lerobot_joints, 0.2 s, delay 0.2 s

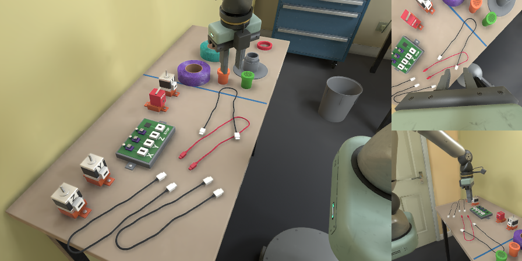R joints 11 9 2 119 -11 50 41, 446 -98 222, 2 -15 -99, -68 -72 9, 31. Torso joints 515. Camera 300 488 578, 28 -66 -70, -92 -38 -1
{"j1.pos": 10.9, "j2.pos": 9.3, "j3.pos": 2.0, "j4.pos": 118.6, "j5.pos": -11.4, "j6.pos": 50.0, "j7.pos": 41.3, "grip.pos": 28, "t1.pos": 514.9}

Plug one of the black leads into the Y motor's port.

{"j1.pos": -4.3, "j2.pos": 19.4, "j3.pos": 1.4, "j4.pos": 114.9, "j5.pos": -18.1, "j6.pos": 49.1, "j7.pos": 84.7, "grip.pos": 28, "t1.pos": 514.9}
